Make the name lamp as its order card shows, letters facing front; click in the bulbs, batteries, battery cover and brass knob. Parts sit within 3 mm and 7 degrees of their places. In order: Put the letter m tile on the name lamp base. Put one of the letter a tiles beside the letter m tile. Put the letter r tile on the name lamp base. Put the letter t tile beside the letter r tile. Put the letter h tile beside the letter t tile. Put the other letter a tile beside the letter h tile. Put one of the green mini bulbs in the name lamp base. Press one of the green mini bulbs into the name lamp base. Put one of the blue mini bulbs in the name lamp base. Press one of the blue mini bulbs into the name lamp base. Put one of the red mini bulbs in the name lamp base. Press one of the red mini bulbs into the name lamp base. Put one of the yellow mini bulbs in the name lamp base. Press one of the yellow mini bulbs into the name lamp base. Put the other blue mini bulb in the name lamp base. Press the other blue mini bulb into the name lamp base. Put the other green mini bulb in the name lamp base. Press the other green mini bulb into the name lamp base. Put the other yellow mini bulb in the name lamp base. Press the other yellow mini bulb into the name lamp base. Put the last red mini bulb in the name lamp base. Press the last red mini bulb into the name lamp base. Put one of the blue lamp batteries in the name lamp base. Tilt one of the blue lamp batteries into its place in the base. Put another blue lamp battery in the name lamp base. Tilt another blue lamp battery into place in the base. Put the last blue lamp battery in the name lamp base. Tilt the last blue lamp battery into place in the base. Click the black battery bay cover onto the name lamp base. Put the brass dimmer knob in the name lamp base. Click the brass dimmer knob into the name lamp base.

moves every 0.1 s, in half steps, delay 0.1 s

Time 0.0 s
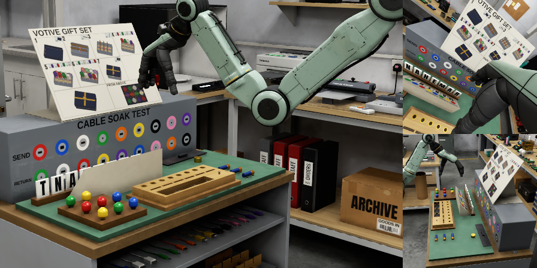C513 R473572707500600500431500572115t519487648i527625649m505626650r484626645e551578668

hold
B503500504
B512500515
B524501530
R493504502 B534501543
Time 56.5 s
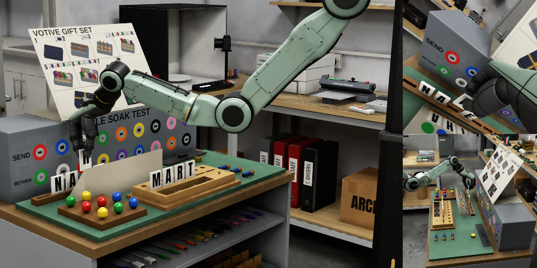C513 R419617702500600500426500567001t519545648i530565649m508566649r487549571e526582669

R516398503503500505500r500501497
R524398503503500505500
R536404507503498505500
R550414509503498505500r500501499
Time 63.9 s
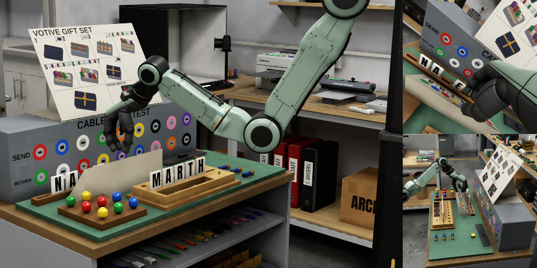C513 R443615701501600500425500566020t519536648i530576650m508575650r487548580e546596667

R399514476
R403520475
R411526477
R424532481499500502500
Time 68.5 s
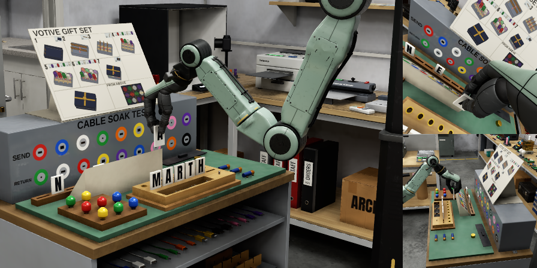C513 R472603713498600501425497566001t519544648i530564650m509564650r487551567e561601670

R598498534500500500500
R598502534
R595510531501500498500
R584524527
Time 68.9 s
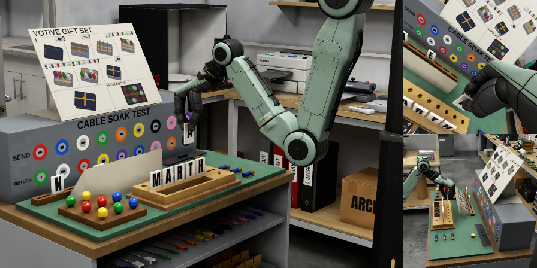C513 R497603721497600502425497566001t519544648i530564650m509564650r487551567e574605668

R566540522
R543556515
R525566507
R511558503
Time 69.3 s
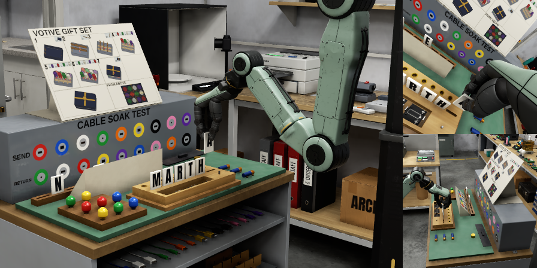C513 R510613725498600502425497566001t519544648i530564650m509564650r487551567e587607662

R504548501502500501500
R500540500
R500530500
R501516498
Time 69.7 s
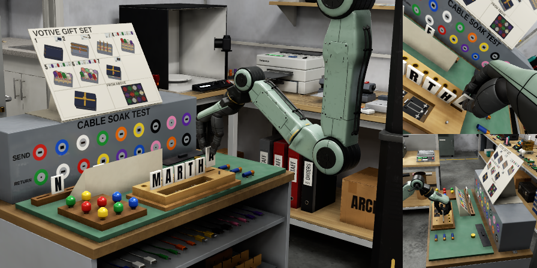C513 R511623726498600502425497566001t519544648i530564650m509564650r487551567e593607656

hold
hold
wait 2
R499500502
R499500504498500501500
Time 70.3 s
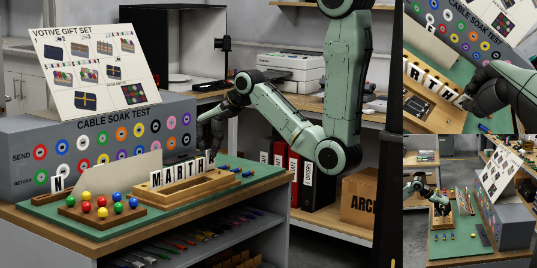C513 R511625725498600502425497566001t519544648i530564650m509564650r487551567e594607655

R501502504
R499506502
R500510500
R501510498
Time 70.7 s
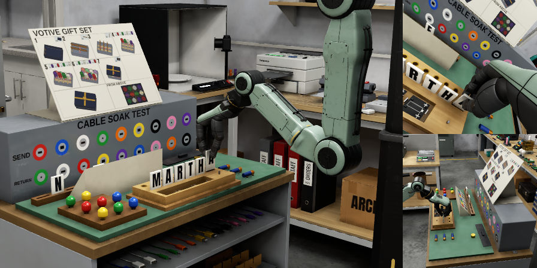C513 R511626726497600501425497566001t519544648i530564650m509564650r487551567e593607655

R501512498
R500512500
R500510500
R500510500
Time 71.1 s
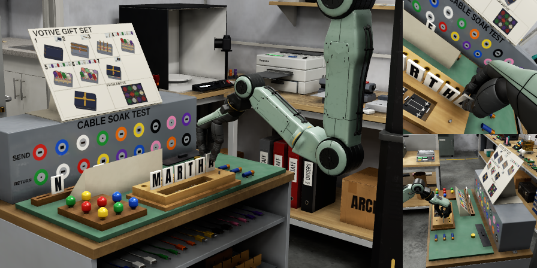C513 R511628726497600501425497566001t519544648i530564650m509564650r487551567e594607655

R500508500
R500504500
hold
hold
Rt501509497i499496498m499495498
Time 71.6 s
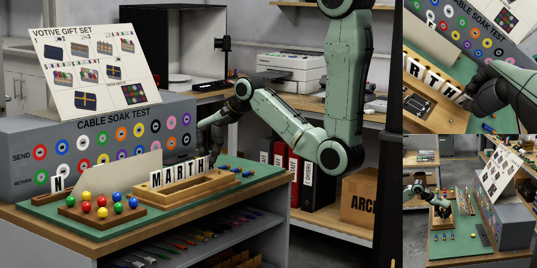C513 R511629726497600501425497566001t520544648i530564650m508564650r487551567e595607654

Rt500502500i500499500m500499500
Rt500499500i500501500m500501500
hold
R500502500t500500499i500501500m500501500
Rt500499500i500501500m500501500
Rt500496500i500504500m500504500
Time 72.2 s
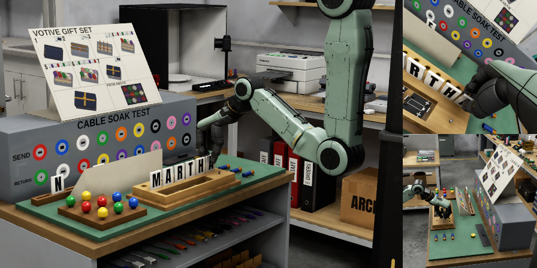C513 R511629726497600501425497566004t519542648i531566650m508566650r487551567e595607654

Rt500492500i500509500m500510500r500498505
Rt500490500i500512500m500512500r500499506
Rt500490500i500512500m500511500r500499508
Rt500494500i500507500m500507500r500499507
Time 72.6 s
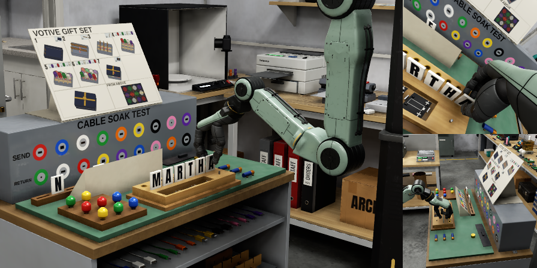C513 R511630726497600501425497566020t519535648i531574650m508575650r487550571e595607654

Rt500499500r500499506
hold
hold
R500494500
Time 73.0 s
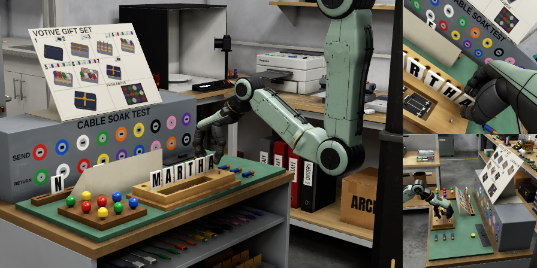C513 R511630726497600501425497566032t519530648i531581650m509582650r487549579e595607654

R500476500
R499460498
R494454492
R485458479498502501500
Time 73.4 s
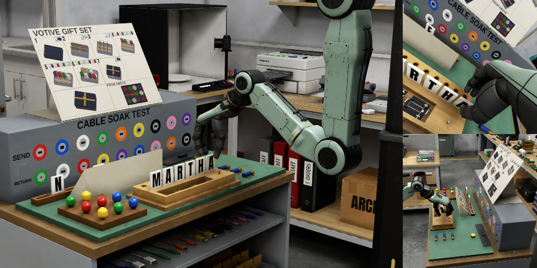C513 R511625726497600501425497566032t519531648i531581650m509582650r487549579e593607655

R470466455496506501500
R454474436496510501500
R443484425496512501500
R441494418494514500500
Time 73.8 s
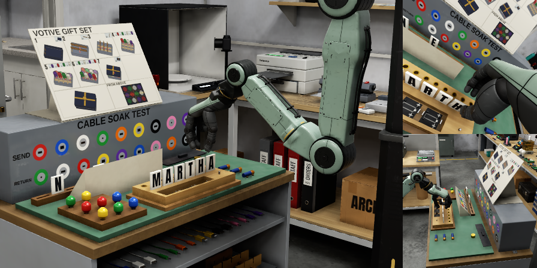C513 R503617714496600499429498570032t519531648i531581650m509582650r487549579e590607658

R440500415492516500500
R438500415492516500500
R439504413492516500500
R439506413491516502500
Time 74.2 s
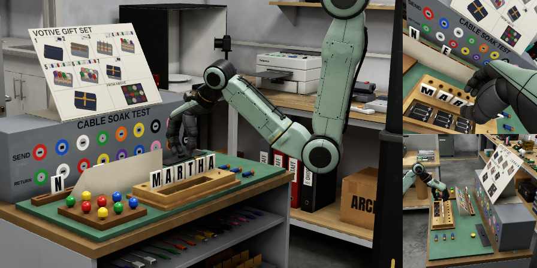C513 R489616695496600495438502579032t519531648i531581650m509582650r487549579e584607659

R438508415491516502500
R440510415492516500500
R440510415492516500500
R438512415492516500500
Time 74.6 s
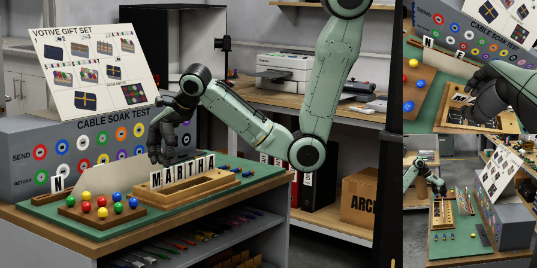C513 R475618676495599490449506586032t519531648i531581650m509582650r487549579e572605657

R438514415492516500500
R440518415492516500500
R442522416492516500500
R443526420494514500500
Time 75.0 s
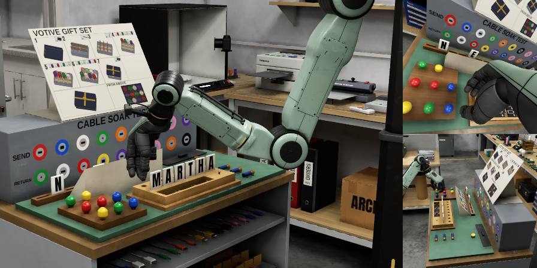C513 R462622656494599485461511591032t519531648i531581650m509582650r487549579e559602652

R452532431494510498500
R462538447496506499500
R478540470498502501500
R493538489
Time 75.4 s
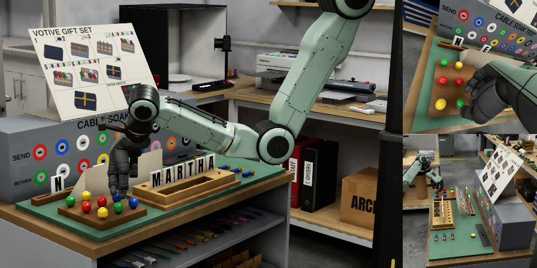C513 R452630642494598483467514593032t519531648i531581650m509582650r487549579e549597645

R501534498
R502528501
R499516502
R499506502
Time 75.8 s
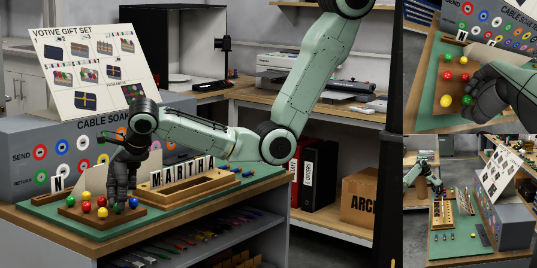C513 R451637641493598482467515593032t519531648i531581650m509582650r487549579e550597645

hold
hold
hold
Ri500499500m500499500
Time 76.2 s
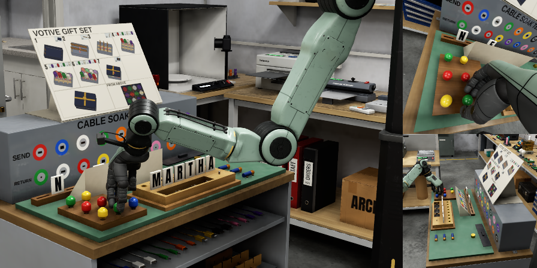C513 R451637641493598482467515593032t519531648i531581650m509582650r487549579e550598645

Rt500504500i500495500m500496500
Rt500505500i500494500m500494500
Ri500494500m500494500
Rt500504500i500494500m500494500
Rt500503500i500494500m500494500
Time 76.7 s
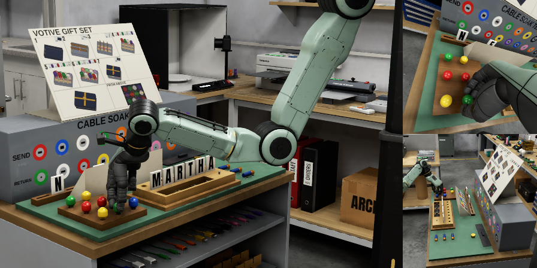C513 R451637642493598482467515593022t519535648i531576650m508576650r487549579e550598645

Rt500499500i500494499m500499499
Rt500502499i500498499m500498499
Rt501508498i499498499m499496498r500500498
Rt501511498i499498499r500500496
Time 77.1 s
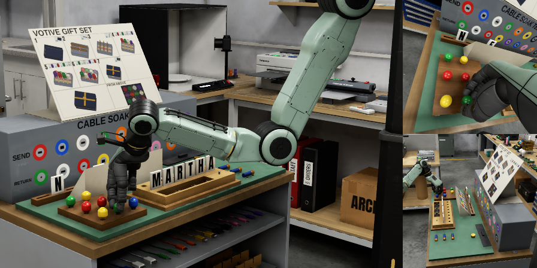C513 R451637642493598482467515593018t519534649i531571650m509573650r487549579e550598645

Rt501510498i499496499
R500488500m500496499r500500497
R500468500i499495498r500500497
R501452502m500495498r500500497
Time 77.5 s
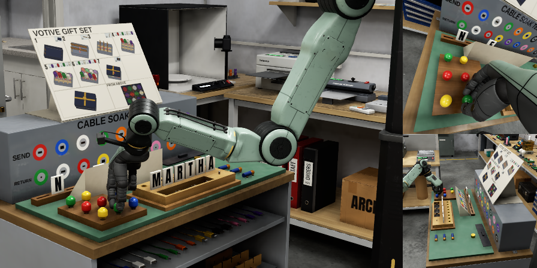C513 R451637642493598482467515593016t520537648i531572650m508573650r487549576e550597645

R503442505500498500500t500508498r500501497
R509440517500492500500r500501497
R519442533502486501500
R529450550502478501500t500510497i499495499r500501497
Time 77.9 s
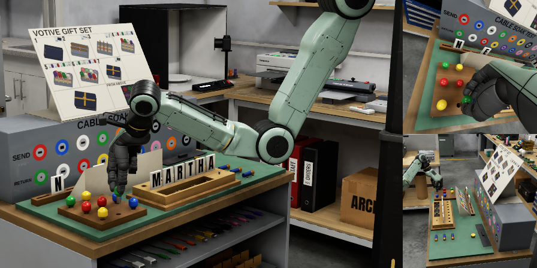C513 R452624643493598482464514592015t520537648i530571650m508572650r487550571e548597646

R537458565502472499500t501511497i499494499m500495498
R544466576502468499500t501512497i499494498r500501498
R549474581502464501500m500494498r500501499
R549480586502464501500
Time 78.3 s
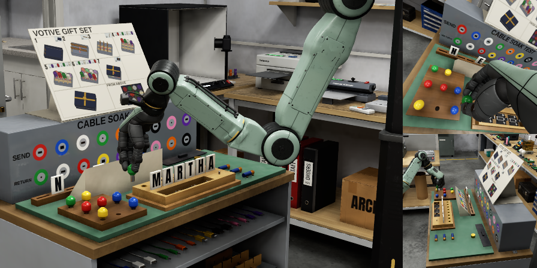C513 R460614657497598483446513584015t519538648i530571650m508572650r487551568e555600652

R549486586504464501500
R549490586502464501500
R549494586502464501500
R549496586502466501500
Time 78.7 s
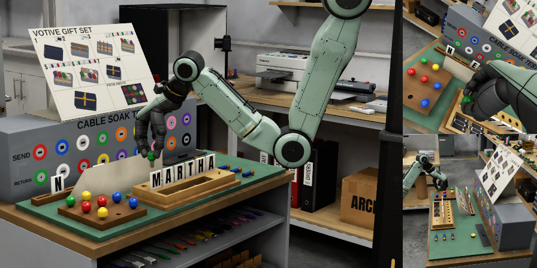C513 R472611676501599484425511565015t520538648i531571650m508572650r487552568e565604660

R549496586502466499500
R551500588501464498500
R551502588501464498500
R549504586501466498500
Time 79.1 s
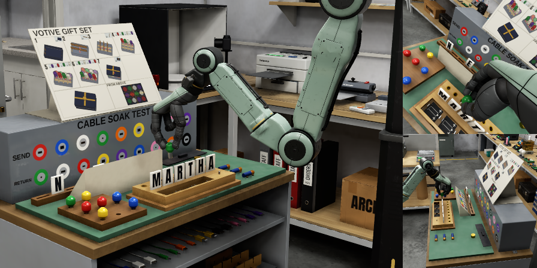C513 R483610696505599485410511543015t520538648i531571650m508572650r487552568e570604667

R549506586500466500500
R549512586498464499500
R549516586499464498500
R547524581499468498500
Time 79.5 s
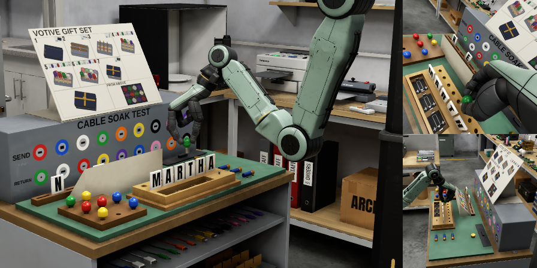C513 R494612715509599486402511517015t520538648i531571650m508572650r487552568e571603676

R541532573498472499500
R531542555500478500500
R520548537500488500500
R511546520501496498500
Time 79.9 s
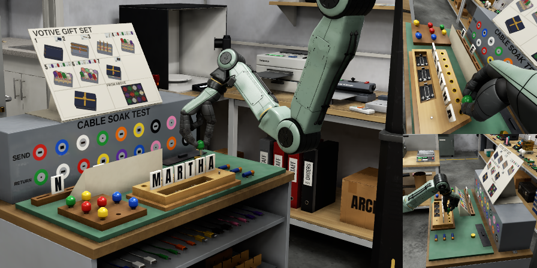C513 R504619731512598487401511495015t520538648i530571650m508572650r487552568e572601684

R506538508
R502526501
hold
hold
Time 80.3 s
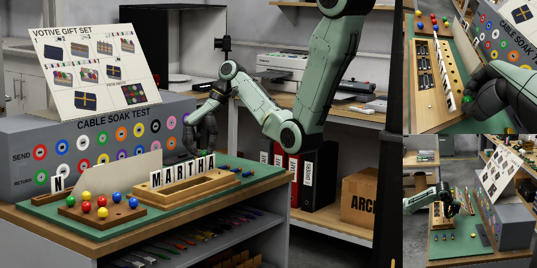C513 R505628734513598487401512493015t520538648i530571650m508572650r487552568e573602684

hold
hold
R496504499501500496500
R494506500500500492500
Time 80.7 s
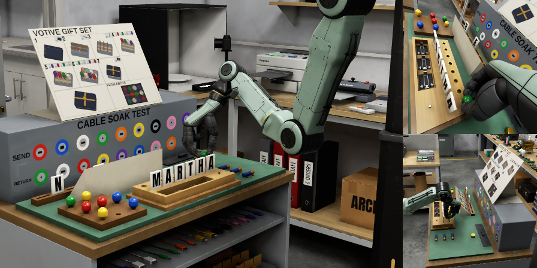C513 R505628734513598488401512493015t520538648i530571650m508572650r487552568e573602683

R496506501500500492500
R498508499
R501508498
R501506498
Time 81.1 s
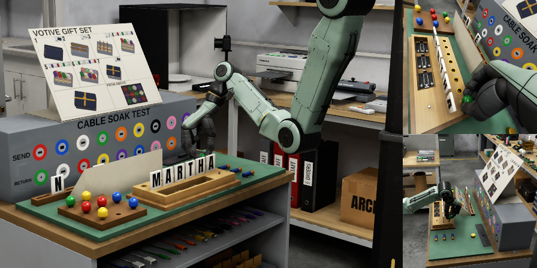C513 R504629734518598488402517493015t519538648i530571650m508572650r487552568e572601684

hold
R500506500
hold
Rt500511497
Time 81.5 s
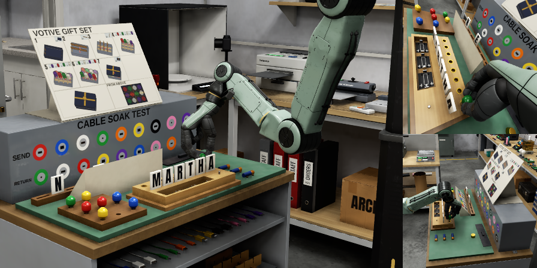C513 R504630734517598488402517493014t519538648i530571650m508572650r487552568e572601684

R502504499
R502498499
R501494498
R498494499
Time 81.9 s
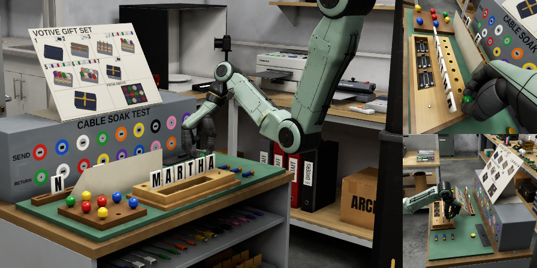C513 R505629734518598488402517493015t519538648i530571650m508572650r487552568e572601684

hold
R498502499
R498506499
R500508500
